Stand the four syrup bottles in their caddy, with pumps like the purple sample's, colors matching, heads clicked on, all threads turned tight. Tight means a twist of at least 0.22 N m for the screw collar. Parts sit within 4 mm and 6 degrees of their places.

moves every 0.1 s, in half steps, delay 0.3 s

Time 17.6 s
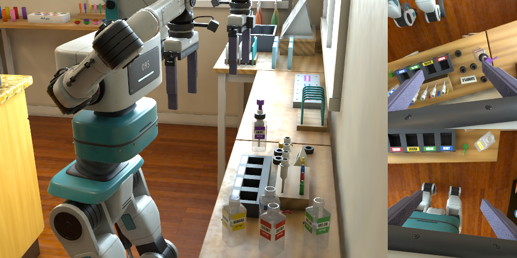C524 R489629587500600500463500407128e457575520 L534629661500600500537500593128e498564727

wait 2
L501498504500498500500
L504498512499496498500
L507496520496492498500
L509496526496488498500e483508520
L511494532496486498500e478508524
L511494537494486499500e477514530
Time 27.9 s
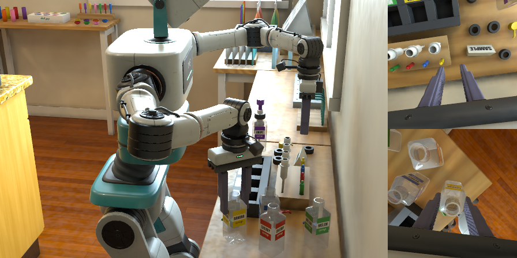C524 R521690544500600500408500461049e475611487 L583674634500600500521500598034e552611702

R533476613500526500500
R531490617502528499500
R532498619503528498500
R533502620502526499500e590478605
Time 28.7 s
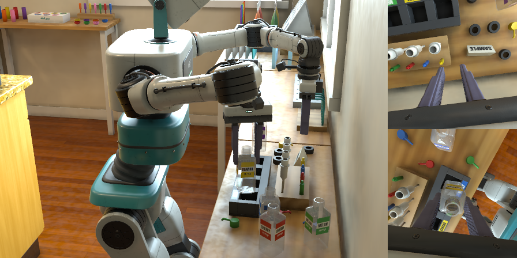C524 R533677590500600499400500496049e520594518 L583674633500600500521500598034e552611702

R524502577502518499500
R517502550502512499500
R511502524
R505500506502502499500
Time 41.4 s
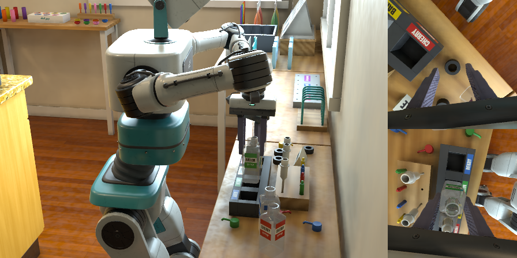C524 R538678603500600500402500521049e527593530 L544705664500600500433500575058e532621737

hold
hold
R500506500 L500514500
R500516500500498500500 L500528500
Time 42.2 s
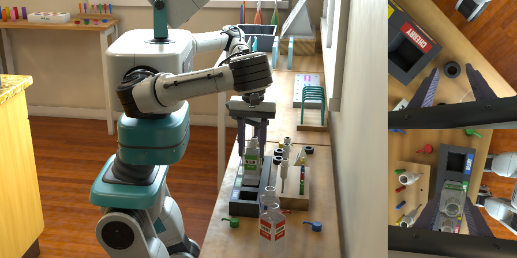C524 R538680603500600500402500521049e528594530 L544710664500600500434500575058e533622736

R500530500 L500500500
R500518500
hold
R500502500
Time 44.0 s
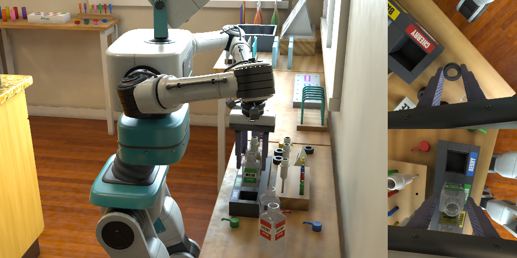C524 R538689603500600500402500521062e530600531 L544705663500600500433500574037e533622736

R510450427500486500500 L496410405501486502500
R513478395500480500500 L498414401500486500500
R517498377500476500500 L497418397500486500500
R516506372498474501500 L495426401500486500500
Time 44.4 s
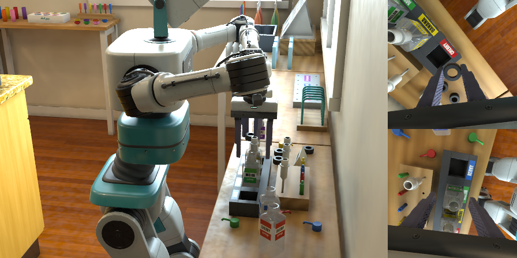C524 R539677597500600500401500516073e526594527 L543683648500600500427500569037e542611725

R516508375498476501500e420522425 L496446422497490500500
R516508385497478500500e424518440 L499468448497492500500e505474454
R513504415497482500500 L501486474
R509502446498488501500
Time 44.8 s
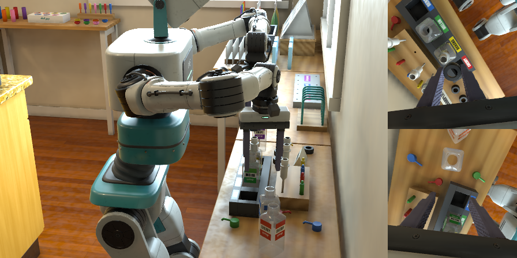C524 R543676570500600501400500499073e510598506 L542666626500600501420499561037e550601702

R505502474
hold
R502500499499500498500
R500500500
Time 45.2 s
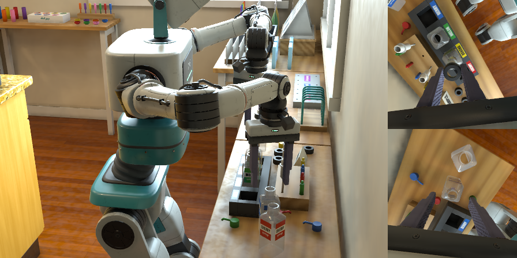C524 R545677553500600501401500487073e498602496 L542663621500600500419500558037e551598696

hold
R500500500500502500500 L500502500
R500506500500510500500 L500514500
R500514500500518500500 L500530500
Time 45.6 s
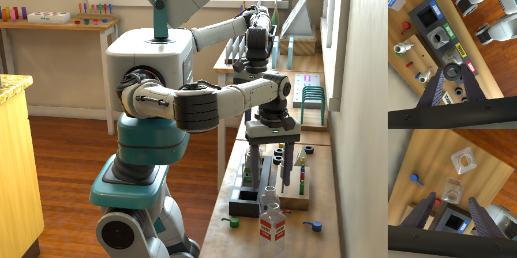C524 R545677553500600500401500487073e497602496 L542664621500600500419500558037e551598696

R498532501500520500500 L500548500
R498548501500516500500 L502556499
R500554500500508500500 L500546497
R500550500 L500532500
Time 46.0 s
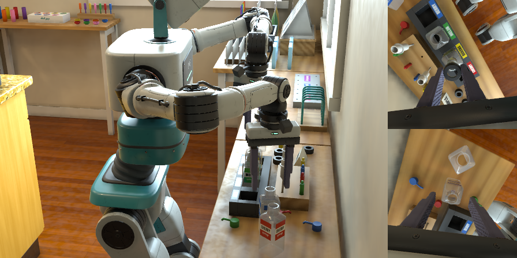C524 R545679553500600500400500494073e497603496 L542667621500600500419500558037e551600696

R500534500 L500520500
R500518500500500500473 L500512500500508500500
R500508500 L500506500500550500500
L500508500500594500500e501508502
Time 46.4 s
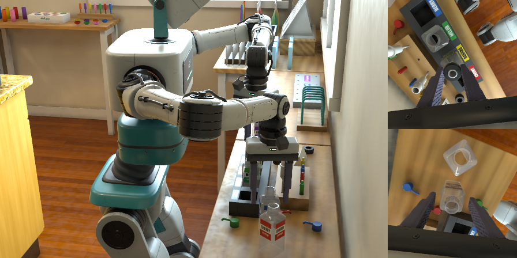C524 R545690553500600500400500502073e499607496 L542677621500600500419500559037e552605695

L500508500500616500500e501508502
L500508500500620500500e502512499
L500508500500620500500e502516503
R502500499500500500495 L501508502500620500500e501514502
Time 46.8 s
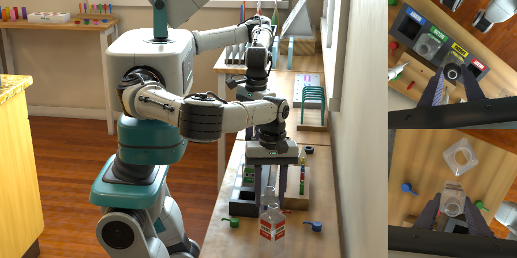C524 R545692553500600500400500502049e499608496 L542678621500600500454500589037e553606695

Re500494500 L500508500500620500500e501512502
L502508499500620500500e501510502
L502508499500620500500
L502508499500620500500
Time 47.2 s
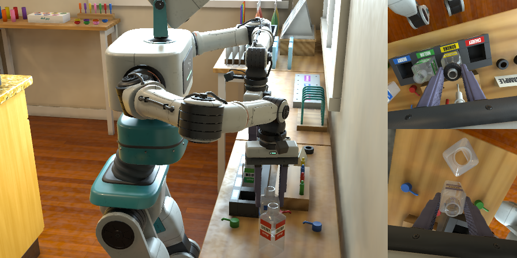C524 R545692553500600500400500502049e499608496 L542678621500600500530500595037e553608696

L500508500500620500500
L500508500500620500500
L500508500500622500500e500506497
L502508499500622500500e500504497
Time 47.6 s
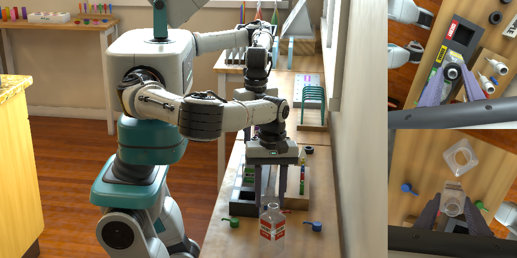C524 R545692553500600500400500502049e499607496 L542678621500600500597500525037e553610696

L500508497500620500500e501508502
L499508498500620500500e501512502
L499508498500620500500e501512502
L500508500498620501500e500508503
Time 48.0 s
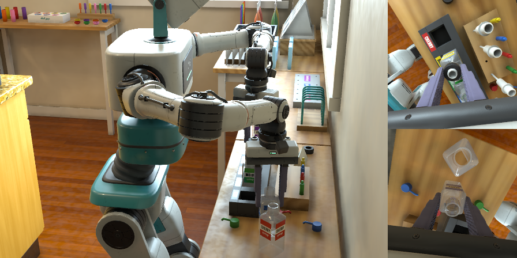C524 R545692553500600500400500502049e499607496 L542678621500600500586500449037e553611696

L500508500498620501500
L499508498500620500500
L499508498500620500500
L500508500498620501500
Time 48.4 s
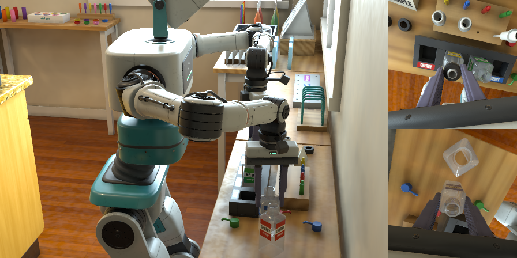C524 R545692553500600500400500502049e499607496 L543678621500600500503500400037e553613695

L500508500498622501500e500508503
L500508500500614500514e500502500
L499506498500570500500
L500506500500526500500
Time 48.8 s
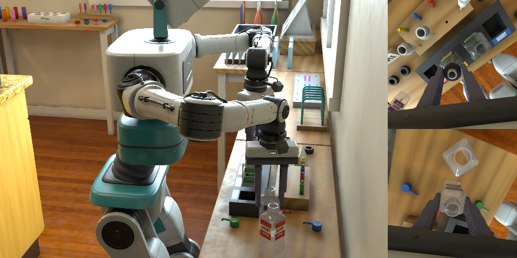C524 R545692553500600500400500502049e499607496 L543678621500600500424500435037e553615695

hold
hold
hold
L500500500500450500500
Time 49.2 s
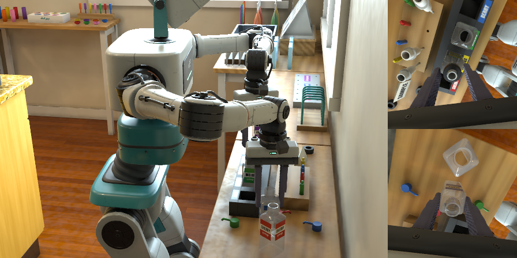C524 R545692553500600500400500502049e499607496 L542679621500600500404500473051e554615695

L500500500500400500500
L500500500500382500500
L500500500500382500500e500492503
L500500500500382500500
L500500500500380500500
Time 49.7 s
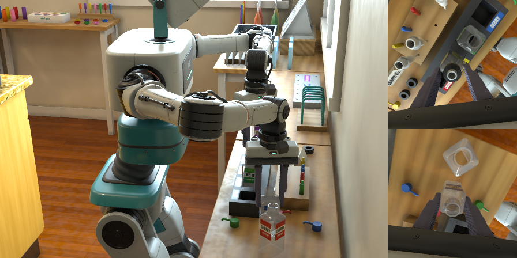C524 R545692553500600500400500502049e499607496 L542679621500600500420500440051e554615695

L500500500500380500500
L500500500500382500500e500490503
L500500500500382500500
L498500501500382500500
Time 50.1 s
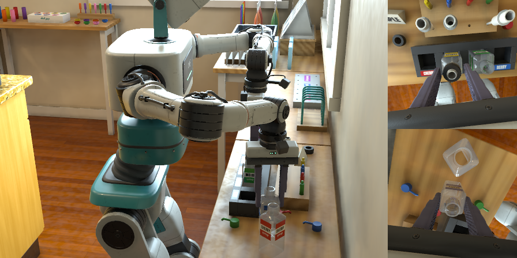C524 R545692553500600500400500502049e499607496 L542679621500600500497500400051e553614695

L500502500500382500500
L500500500500382500500e499488498
L500500500501380502500
L499500498501380502500
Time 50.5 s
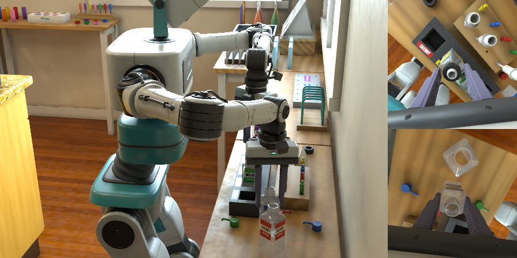C524 R545692553500600500400500502049e499607496 L542679621500600500576500435051e553613696

L500500500500382500500
L500500500500382500500
L501500502500382500500e499490498
L500500500500382500500
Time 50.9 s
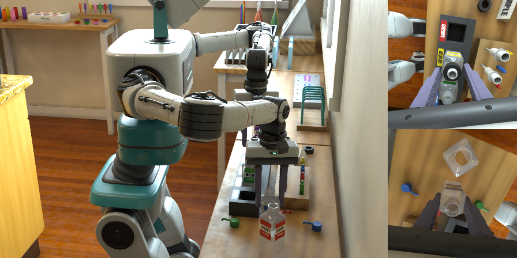C524 R545692553500600500400500502049e499607496 L542679621500600500598500519051e553611696

L500500500500382500500
L500500500500380500500e499488498
L500500500500380500500
L500500500500382500500
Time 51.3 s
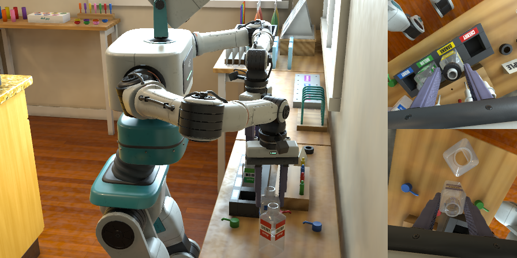C524 R545692553500600500400500502049e499607496 L542679621500600500547500588051e553610696

L500500500500382500500
L500500500500390500480e498486501
L500500500498432501500
L500500500498476501500
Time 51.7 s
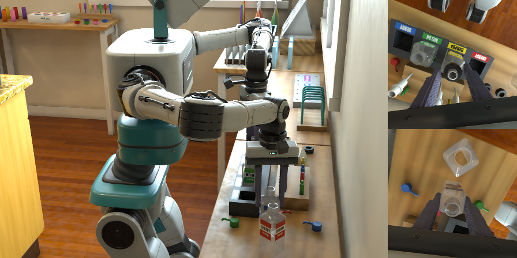C524 R545692553500600500400500502049e499607496 L542679621500600500460500592051e553608695

L498500501500496500500
hold
hold
L500500500
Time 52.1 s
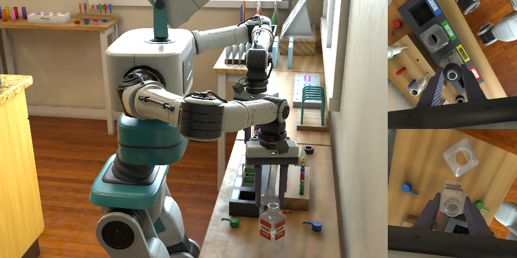C524 R545692553500600500400500502049e499607496 L543679621500600500419500559037e553606696

L500500500500500500490
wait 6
L500500500500550500500
L500500500500600500500
L500500500500616500500
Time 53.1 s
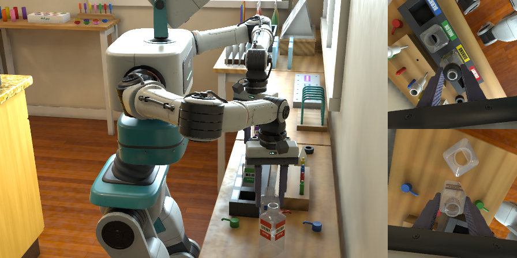C524 R545692553500600500400500502049e499607496 L542679621500600500419500559037e553606695

L500500500500618500500
L500500500500620500500e500506497
L502500499500620500500
L502500499500618500500
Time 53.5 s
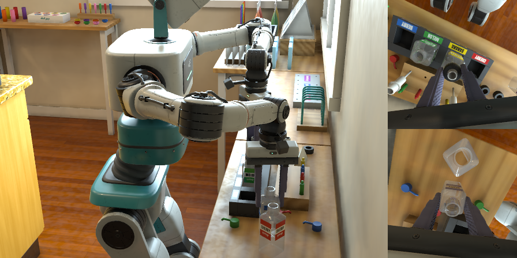C524 R545692553500600500400500502049e499607496 L542679621500600500475500597037e553608696

L500500500500618500500e500504497
L499500498500618500500
L499500498499620498500
L500500500499620498500
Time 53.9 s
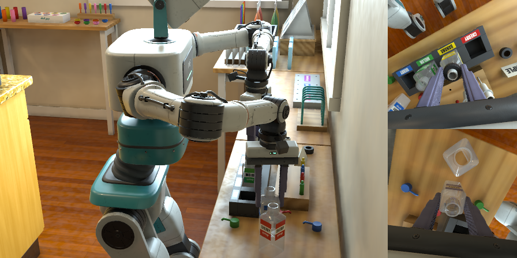C524 R545692553500600500400500502049e499607496 L542679621500600500561500580037e553610696

L502500499498618501500e500502503
L502502499498618501500
L500502497499614498500
L499500498499586498500
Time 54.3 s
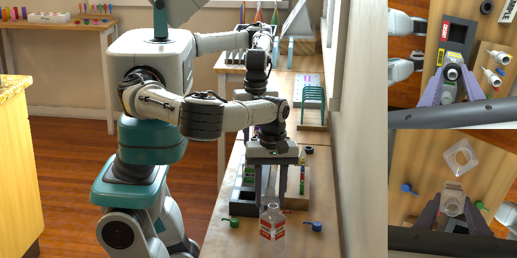C524 R545692553500600500400500502049e499607496 L542679621500600500599500513037e553612695

L499500498498556501500
L502500499498542501500
L500500500497540500500
L499500498497540500500
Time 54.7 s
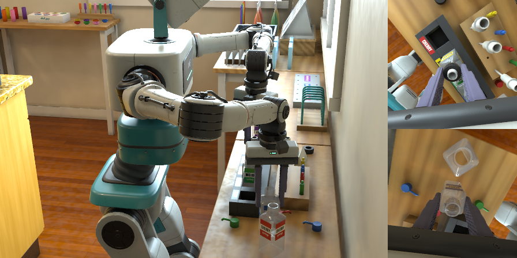C524 R545692553500600500400500502049e499607496 L542679621500600501579500439037e553613695

L499500498500544500500
L500500497500572500500e500498497
L502500499498602501500
L500500500498616501500
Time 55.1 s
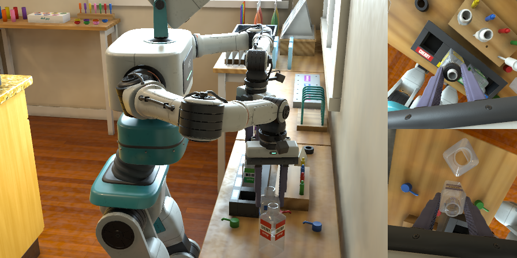C524 R545692553500600500400500502049e499607496 L542679621500600500556500417037e553614696

L500502500497618500500e499506506
L499500498497618500500
L499500498498618501500
L499500498498620501500
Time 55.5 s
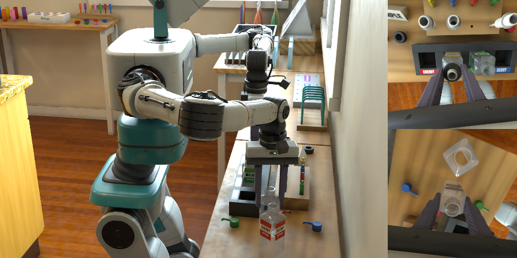C524 R545692553500600500400500502049e499607496 L542680621500600501480501402037e554614695

L502500499498612501514e500502503
L500500500498568501500
L499500498500524500500
L499500498
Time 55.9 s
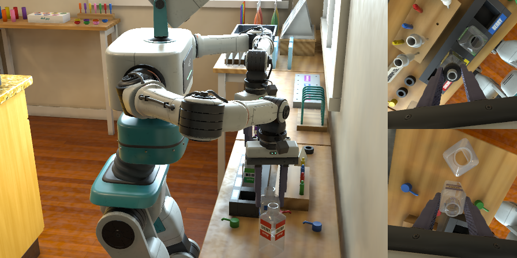C524 R545692553500600500400500502049e499607496 L542680621500600500411500454037e554616695

hold
hold
hold
hold
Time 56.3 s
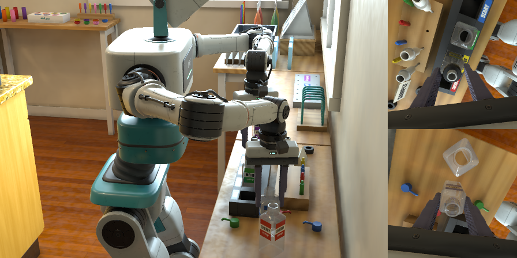C524 R545692553500600500400500502049e500607496 L542680621500600501404500473051e554615695

L500500500500450500500
L500500500500400500500
L500500500500382500500e500494503
L500500500500382500500
L500500500500382500500
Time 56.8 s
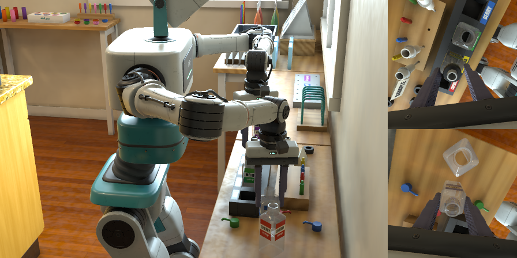C524 R545692553500600500400500502049e500607496 L542680621500600501409500459051e554616695

L500500500499382498500e499492506
L500500500500382500500
L500500500500380500500
L500500500502380499500
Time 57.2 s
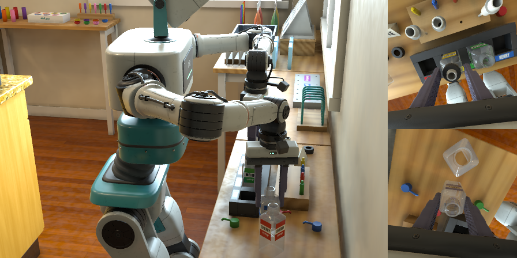C524 R545692553500600500400500502049e499607496 L542680621500600500464500407051e553615695

L500500500500382500500e499490496
L500500500500382500500
L500500500500382500500
L500500500501382502500
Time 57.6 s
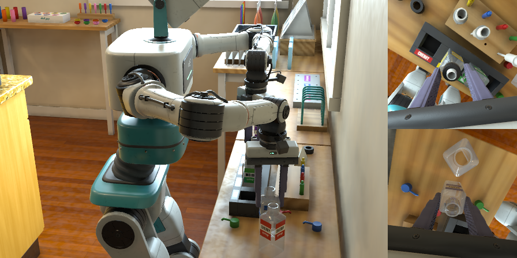C524 R545692553500600500400500502049e499607496 L542680621500600500560500420051e553614696

L500500500500382500500e500490503
L500500500500380500500
L500500500500380500500
L500500500500382500500
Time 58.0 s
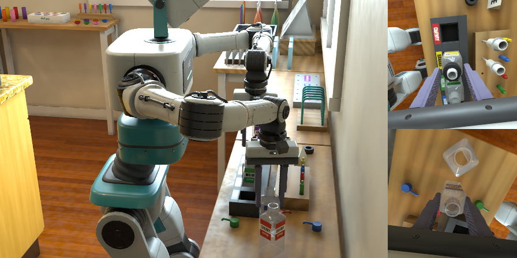C524 R545692553500600500400500502049e499607496 L542680621500600500599500485051e553613695

L500500500500382500500e500492503
L500500500500382500500
L500500500500382500500
L500500500500382500500e500492503
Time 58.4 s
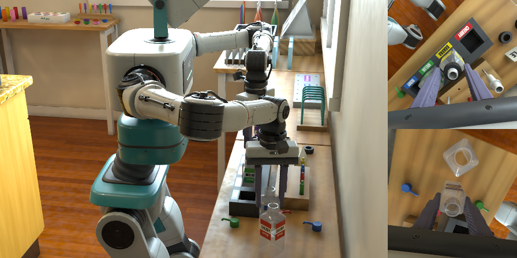C524 R545692553500600500400500502049e499607496 L542680621500600500565500576051e553611695

L500500500500380500500
L500500500500380500500e498486501
L500500500500390500480
L500498500500432500500
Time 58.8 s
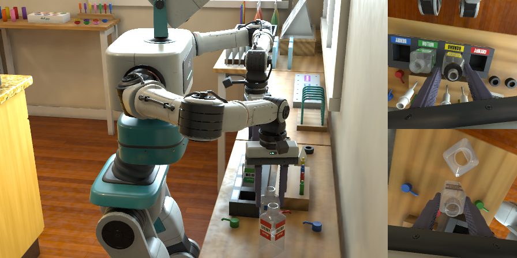C524 R545692553500600500400500502049e499607496 L542680621500600500482500598051e553609695

L500500500500476500500
L500500500
hold
hold
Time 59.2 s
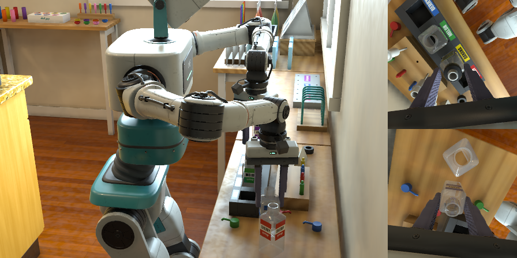C524 R545692553500600500400500502049e499607496 L542680621500600501420500560051e553607695

hold
L500500500498500501491
hold
L500500500500500500500
hold
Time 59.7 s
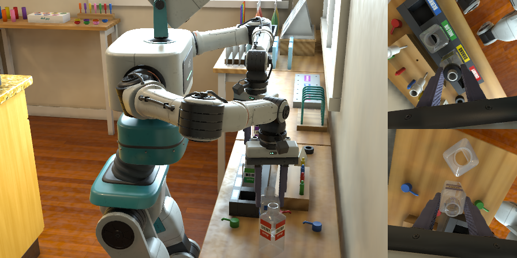C524 R545692553500600500400500502049e499607496 L542680621500600501419500559037e553607695

L500500500500508500500
L500500500500550500500
L500500500500594500500
L500500500500614500500
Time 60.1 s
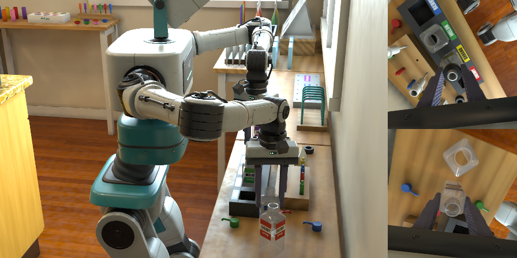C524 R545692553500600500400500502049e499607496 L542680621500600500419500559037e553607695

L500500500500618500500e501504504
L500500500500618500500
L500500500500618500500
L500502500500620500500
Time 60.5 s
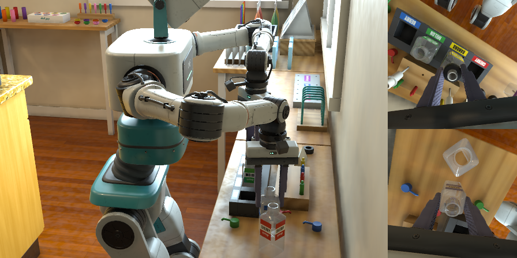C524 R545692553500600500400500502049e499607496 L542680621500600500455500589037e553609695

L502502499500620500500e500504497
L502500499500618500500
L502500499500618500500
L500502500497618500500
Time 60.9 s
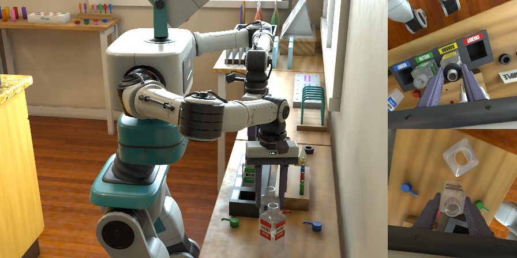C524 R545692553500600500400500502049e499607496 L542680621500600500551500586037e553611695

L499502498497618500500e500504503
L499502498499620498500
R500500500 L500500497500620500500
L500500497498618501500
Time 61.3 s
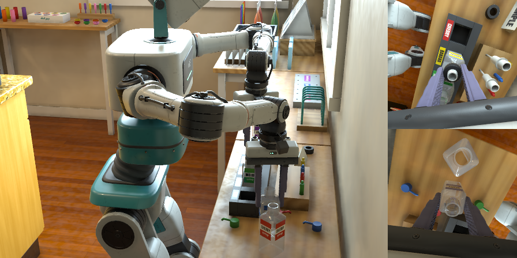C524 R545692553500600500400500502049e499607496 L542680621500600501597500525037e553613696

L500502500498618501500e500504503
L500502500497618500500
L500500500497620500500
L499500498499620498500
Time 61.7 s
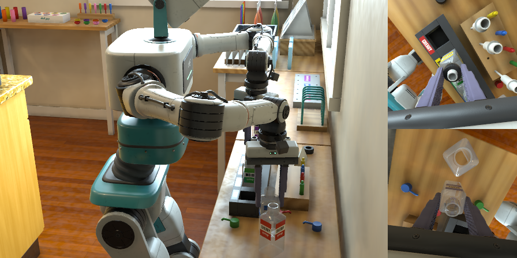C524 R545692553500600500400500502049e499607496 L542680621500600501573501431037e554614695

L499500498500618500500e500498500
L500500497498618501500
L502500499498616501500
L500500500498598501500
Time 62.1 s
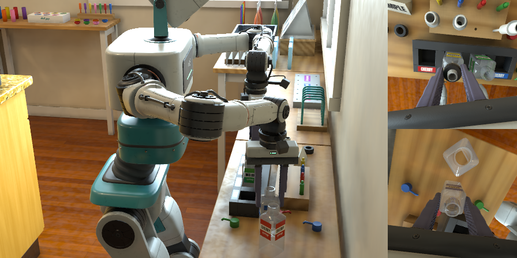C524 R545692553500600500400500502049e500607496 L542680621500600500503500400037e554615695

L499500498498576501500
L499500498498558501500e500496503
L499500498498544501500
L500500500498528501500
